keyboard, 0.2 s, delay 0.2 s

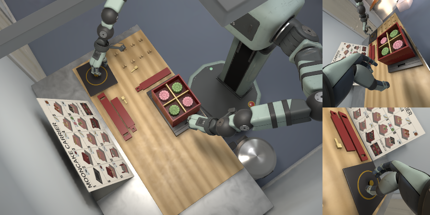R -309 1262 630, 0 100 1, -59 1 -81, 34, tips 12 15 104, 20 62 105, 5 62 105, -9 34 55. L 108 1161 327, 0 100 0, 89 0 -46, 36, tips 13 -5 105, 13 -73 105, 5 -36 62, -8 -34 55. Base. Camera 1351, -3 94 33, 100 3 0

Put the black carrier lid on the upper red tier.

R> a9 f6 s1 e2 x1 L> d3 f7 s8
